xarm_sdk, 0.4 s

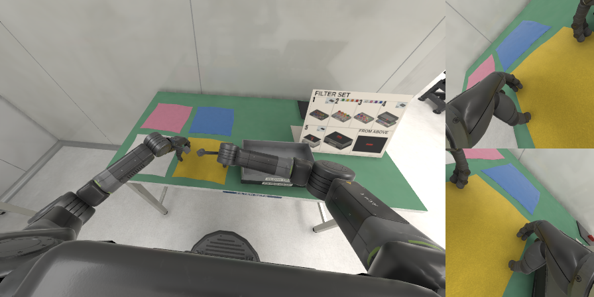R 474 40 19, 1 0 -100, 100 3 1, 59, tips 15 10 125, 24 84 126, 6 84 125, -10 40 66, -22 39 60. L 488 250 20, 2 0 -100, -99 14 -2, 60, tips 15 -10 124, 24 -84 125, 6 -84 125, -10 -41 66, -22 -39 60. Base. Head 6 52. Camera 69 10 630, 61 6 -79, 10 -99 0
right.set_servo_cartesian([474.3, 39.8, 19.4, 179.2, 0.3, 91.9])
right.set_gripper_position(521)
right.move_thumb(15.2, 10.5, 124.5)
right.move_index(23.8, 84.5, 125.8)
right.move_middle(5.9, 84.2, 125.3)
right.move_ring(-9.8, 40.2, 66.4)
right.move_little(-21.6, 39.2, 59.8)
left.set_servo_cartesian([487.7, 249.9, 20.5, -179.1, -0.1, -98.0])
left.set_gripper_position(529)
left.move_thumb(14.8, -9.5, 124.3)
left.move_index(23.6, -84.3, 125.3)
left.move_middle(6.2, -84.3, 125.3)
left.move_ring(-9.6, -40.6, 66.2)
left.move_little(-21.6, -39.3, 59.8)
base.move(0.0, 0.0, 0.0)
head.move(6.0, 51.9)

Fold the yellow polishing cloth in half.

right.set_servo_cartesian([474.1, 40.3, 16.9, 179.2, 0.2, 91.9])
right.set_gripper_position(532)
right.move_thumb(15.3, 9.5, 124.5)
right.move_index(23.8, 84.1, 125.8)
right.move_middle(5.8, 84.7, 125.3)
right.move_ring(-10.2, 40.1, 65.7)
right.move_little(-20.8, 39.2, 59.6)
left.set_servo_cartesian([487.9, 249.4, 18.9, -179.1, -0.1, -98.0])
left.set_gripper_position(531)
left.move_thumb(14.8, -10.1, 124.4)
left.move_index(23.6, -83.8, 125.2)
left.move_middle(6.2, -84.5, 125.3)
left.move_ring(-9.6, -40.8, 66.3)
left.move_little(-20.9, -39.3, 59.7)
head.move(6.2, 51.9)
